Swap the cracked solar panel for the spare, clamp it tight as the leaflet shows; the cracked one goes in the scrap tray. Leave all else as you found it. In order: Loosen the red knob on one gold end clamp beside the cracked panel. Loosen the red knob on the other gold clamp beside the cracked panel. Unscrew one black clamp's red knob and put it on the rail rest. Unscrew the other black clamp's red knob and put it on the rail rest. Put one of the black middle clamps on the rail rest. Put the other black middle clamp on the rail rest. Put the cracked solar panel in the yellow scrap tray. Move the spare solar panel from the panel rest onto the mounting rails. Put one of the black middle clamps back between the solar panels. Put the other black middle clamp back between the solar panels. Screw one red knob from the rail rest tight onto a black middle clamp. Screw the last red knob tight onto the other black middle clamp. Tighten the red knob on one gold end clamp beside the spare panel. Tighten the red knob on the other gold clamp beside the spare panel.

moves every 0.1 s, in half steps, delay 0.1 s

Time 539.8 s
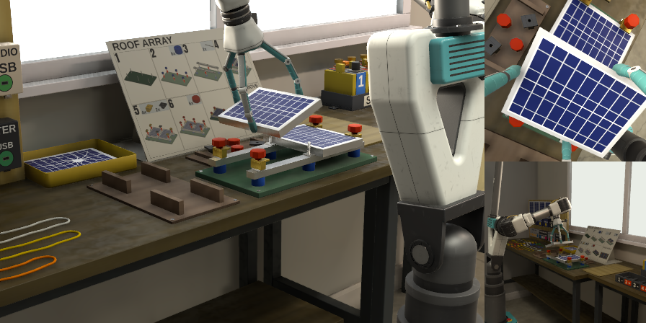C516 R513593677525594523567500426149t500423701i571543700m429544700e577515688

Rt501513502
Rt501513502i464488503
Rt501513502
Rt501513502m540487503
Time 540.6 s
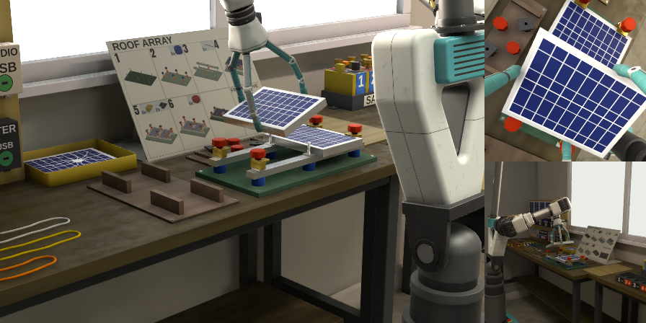C516 R513593677525594523567500426149t500423701i571543700m429544700e579515688

Rt502512501
Rt502512502i464489503
Rt502512502
Rt502512502
Rt502512502
R498506498t502512502
R494518501t502512501
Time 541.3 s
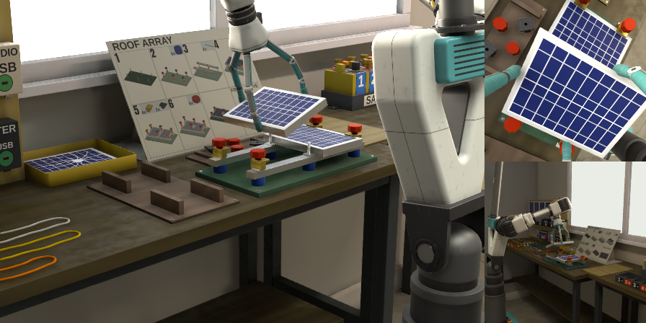C516 R514593677525594523567500426149t500423701i571543700m429544700e579515688

R489536504500502500500t502512501i464490502m540486502
R485550506t502511501
R487558504t502511502
R492558501t502511502i463489503
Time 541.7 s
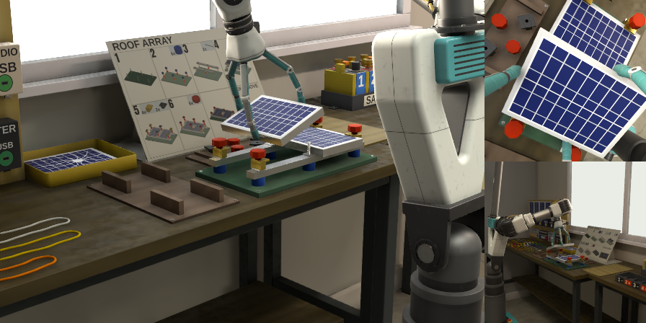C516 R512599678526594523566500425149t500424700i571544700m429544700e577518689

R494550497t502511502
R497542493t502511502
R495530491500500502500t502511501
R493524491497500504500t502511501
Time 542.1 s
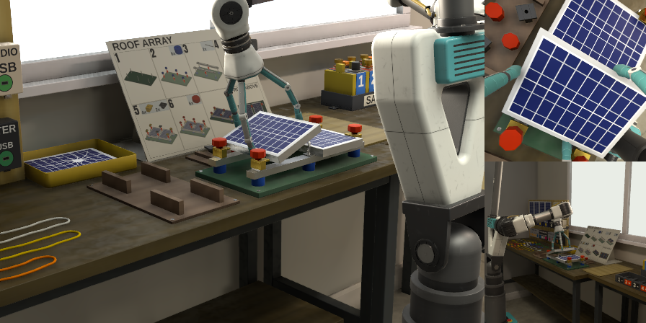C516 R511609678525594523566500425149t500423701i571544700m429544700e575523690

R492516489493500509500t502511501
R492512489488500514500t502511502i463490503
R493510491483500518500t502511502
R497512495481500519500t502511502
